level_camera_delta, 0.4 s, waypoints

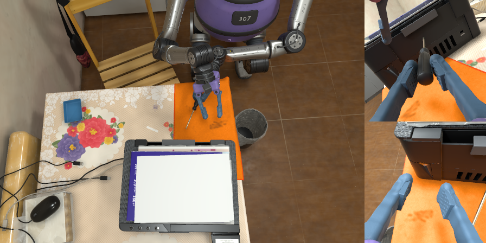R 89 968 360, 21 60 -77, -94 34 1, 36. L 47 1042 458, -38 -8 -92, -90 26 35, 15. Camera 1142, -2 95 32, 100 2 0

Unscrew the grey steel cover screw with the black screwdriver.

R500500500500500500500 L567514486508461499485
